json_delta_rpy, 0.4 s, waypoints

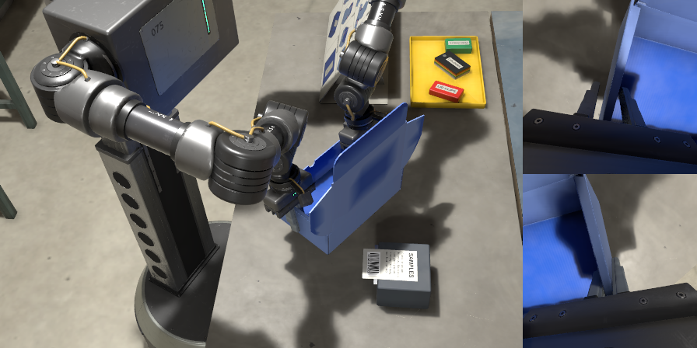R 419 -66 100, 20 -6 -98, -22 -97 1, 8. L 474 172 102, 20 -5 -98, -22 -98 0, 34. Base. Camera 933 -772 1259, -43 51 -75, 83 55 -11

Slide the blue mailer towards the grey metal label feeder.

{"right": {"position": {"x": 0.9, "y": 0.0, "z": -41.2}, "rotation": {"roll": 0.2, "pitch": -0.2, "yaw": 0.0}, "grip": 0.05}, "left": {"position": {"x": 0.0, "y": -0.2, "z": 0.0}, "grip": 0.31}}
